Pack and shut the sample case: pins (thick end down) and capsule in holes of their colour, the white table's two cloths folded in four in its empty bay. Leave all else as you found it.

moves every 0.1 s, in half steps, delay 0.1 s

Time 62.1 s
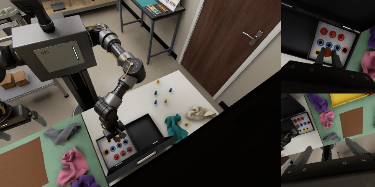C557 R404634293500600500411500455110e352566332 L473719304514597479417500444023e497633368

L419512439498512500500e415514454
L432530449498510500500e424520464
L452546463e441532472
L478552483500504500500
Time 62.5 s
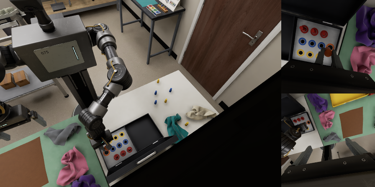C557 R404634293500600500411500455110e352566332 L460726295514597478414500449023e481637360

L497546496
L502536500
L502522502
hold
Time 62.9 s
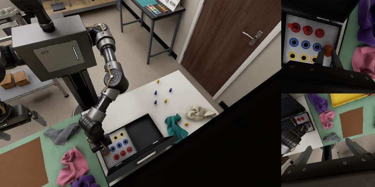C557 R404634293500600500411500455110e351566332 L461732295513597478413500450023e479643359

hold
hold
hold
hold
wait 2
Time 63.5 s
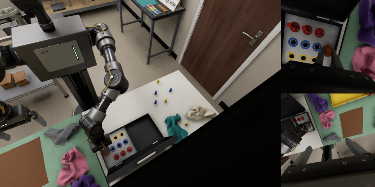C557 R404634293500600500411500455110e351566332 L460732295513597478413500450023e479643359

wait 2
L502504500
L502508500
L500510500
L500510500
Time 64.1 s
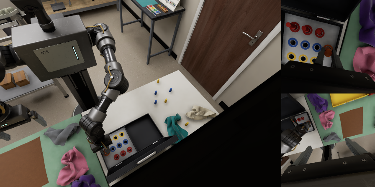C557 R404634293500600500411500455110e351566332 L461733295513597478414500450023e479644359

L500510500
L500512500
L500512500
L500512500
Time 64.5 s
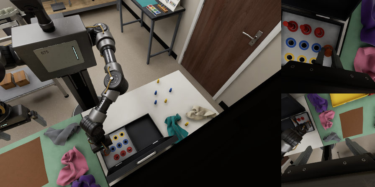C557 R404634293500600500411500455110e351566332 L461736295513597478413500450023e479645359

L500512500e503518504
L500510500e503520504
hold
hold
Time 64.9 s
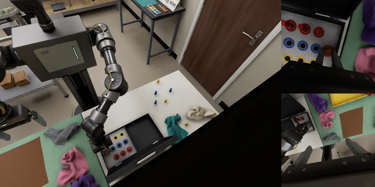C557 R404634293500600500411500455110e352566332 L461737295513597478413500450023e479648360

hold
L500502500500500500510
L500502500500500500506
hold
hold
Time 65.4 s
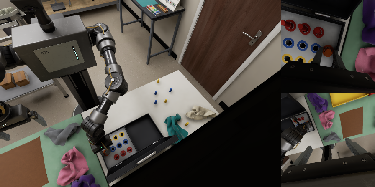C557 R404634293500600500411500455110e352566332 L461738295513597478413500450029e479648360

hold
hold
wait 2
L500492500
L500482500
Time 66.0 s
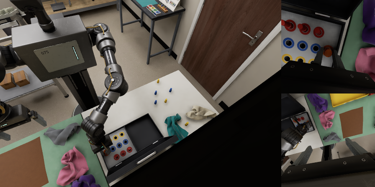C557 R404634293500600500411500455110e352566332 L461738295513597478413500450029e479648360

L500466500
L504452503
L515442512500498500500
L533440525500496500500
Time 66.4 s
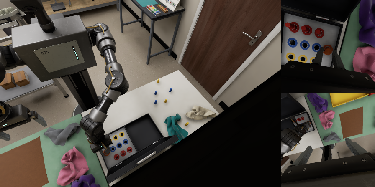C557 R404634293500600500411500455110e352566332 L462729296513597478414500450029e482643360

L557456542500492500500
L575476556500490500500e585478542
L586492566502490500500e590486550
L590496567502490500500e587490556
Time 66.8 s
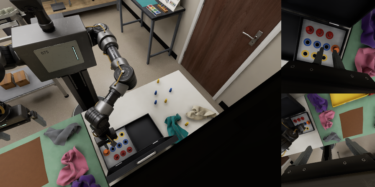C557 R404634293500600500411500455110e352566332 L473723304515596478416500445029e497638368

L588498564500490500500e583498560
L586498564500488500500e578498563
L586498566500488500500e572498564
L588498566502490500503e568496568
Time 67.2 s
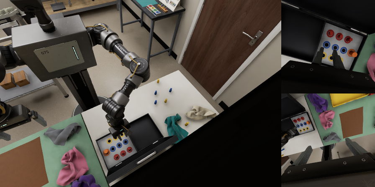C557 R404634293500600500411500455110e351565332 L493722319516596479421500438029e514637381

L586498566502490500500e563494571
L590496567500490500500e562494577
L586496566500488500500e555496574
L586498568500488500500e550498575
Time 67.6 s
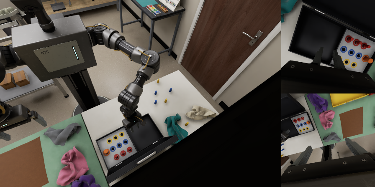C557 R404634293500600500411500455110e352566332 L510721332517597481426500433032e526636395

L583498570500488500500e546500577
L583498572500488500500e543498582
L581498573500488500500e538500580
L579498573500488500500e533496583
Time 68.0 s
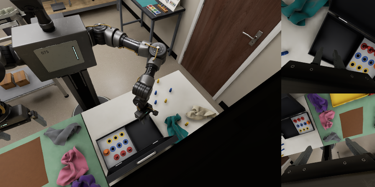C557 R404634293500600500411500455110e351566332 L527721346519597482432500427032e535636412

L577500575502488500500
L578500579502488500500
L574500583500486500500
L571500584500486500500
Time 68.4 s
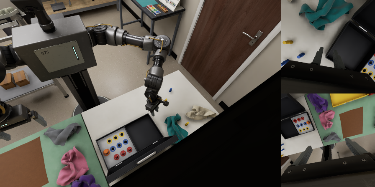C557 R404634293500600500411500455110e352566332 L543721362520597484438500421032e540636429

L567500586500486500500
L565500587500484498500
L560502591500484498500e505500583
L558504595500484500500e501498585
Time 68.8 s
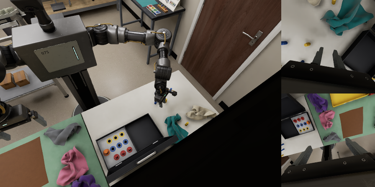C557 R404634293500600500411500455110e352566332 L554721377522597486446500416032e542637446

L552502596500484500500
L549504599500482500500
L548502597500482500500
L549506599500482500500
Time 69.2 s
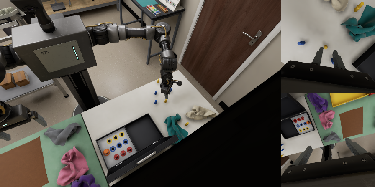C557 R404634293500600500411500455110e352566332 L565722396523597488456500410032e541638464

L546510597500484500500
L542520592502484500500
L531542567502488498500
L521564541
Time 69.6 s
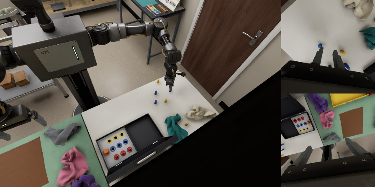C557 R404634293500600500411500455110e352566332 L574725415524597491467500406032e538640476

L510568517500498500500
L503558506
L498540500
L498526500
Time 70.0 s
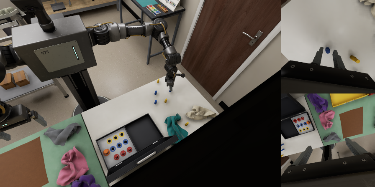C557 R404634293500600500411500455110e352566332 L576738419524597492468500405032e538642474

hold
L500504500
hold
hold
hold
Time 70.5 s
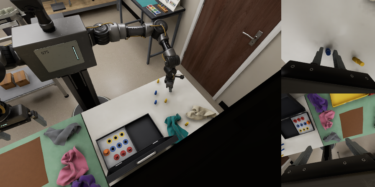C557 R404634293500600500411500455110e352566332 L576740419524597492468500405032e539643474

hold
L498498500500500500496
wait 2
L500500500500500498496
hold
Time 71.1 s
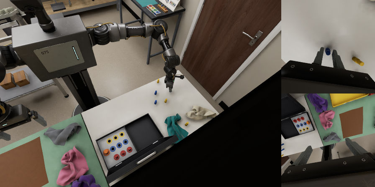C557 R404634293500600500411500455110e352566332 L576740419525597492468500405024e539643474

L500500500500500500496
hold
L500500500500500500496
hold
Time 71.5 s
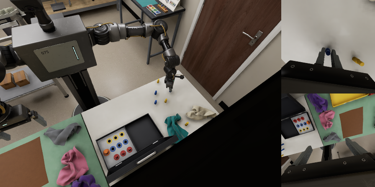C557 R404634293500600500411500455110e352566332 L576740419524597492468500405016e539643474

L498500500500500500496
hold
L500498500500500500497
hold
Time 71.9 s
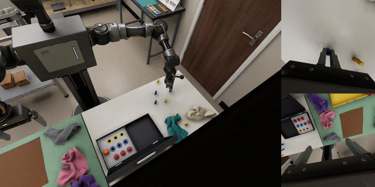C557 R404634293500600500411500455110e352566332 L576740419525597492468500405013e539643474

L500498500500500500497
L500498500500500500497
L500492500500500500497
L500482500500500500497
L498464500500500500497
L498450500500500500497
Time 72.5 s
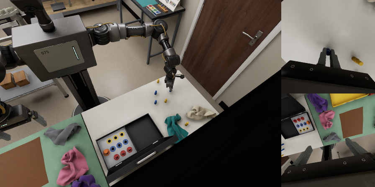C557 R404634293500600500411500455110e352566332 L576737419525597492468500405013e538642475

L498432498500500500497
L493422489500502500497
L481426461500506500497
Re498500500 L469442433500510500497e512480459
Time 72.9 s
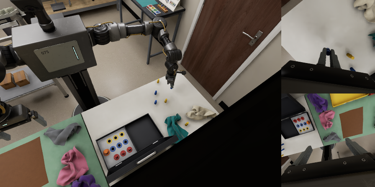C557 R404634293500600500411500455110e352566332 L575724417525597491467500406013e538640477

L459466412500514500497
L454486403502516500497
L451500401502518500497
L449500398500518500497
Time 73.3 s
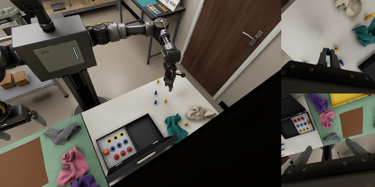C557 R404634293500600500411500455110e352566332 L565718397524597489457501410013e541637462

L448500402500518500497
L447498402500518502497
L442500403500516502497e500494413
L440500407498516500497e495492415
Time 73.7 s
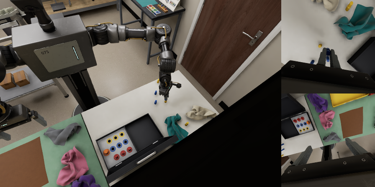C557 R404634293500600500411500455110e352566332 L556718380522597487447500415013e542636445

L434500408498516500497e491492414
L431500412500516500497e487496414
L427500416500514500497e483500413
L424500417500514500497e479498414
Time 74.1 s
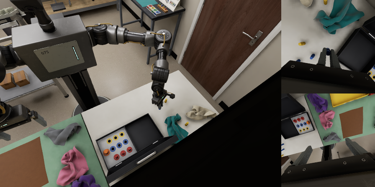C557 R404634293500600500411500455110e352566332 L543718362520597484438500421013e540635427

L424500419500514500497e473496412
L422500421500514500497
L417500424500514500497
L417500428500514500497
